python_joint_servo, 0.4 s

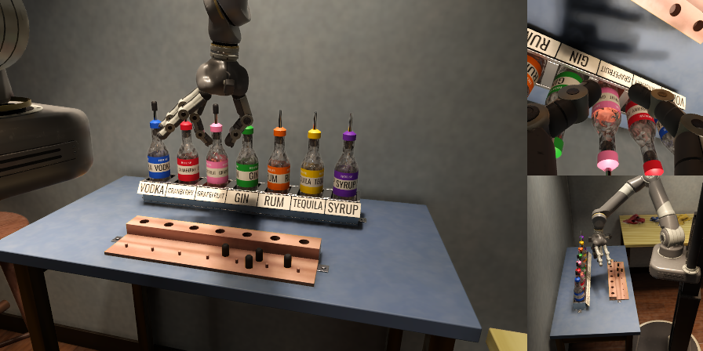R joints 59 44 67 120 -59 54 -113, 528 -5 223, 5 15 -99, -67 74 8, 27, tips 0 -27 176, 30 124 158, 0 24 178, -30 124 157. Torso joints 875. Camera -139 -516 406, 82 48 -31, 51 -86 1
arm.servo_j([1.038, 0.761, 1.166, 2.089, -1.036, 0.942, -1.975])
arm.gripper.move(0.027)
arm.move_thumb(0.000, -0.027, 0.176)
arm.move_index(0.030, 0.124, 0.158)
arm.move_middle(0.000, 0.024, 0.178)
arm.move_ring(-0.030, 0.124, 0.157)
torso.move(0.875)

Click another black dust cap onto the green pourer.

arm.servo_j([1.056, 0.784, 1.007, 2.215, -1.149, 0.795, -1.795])
arm.move_index(0.030, 0.125, 0.157)
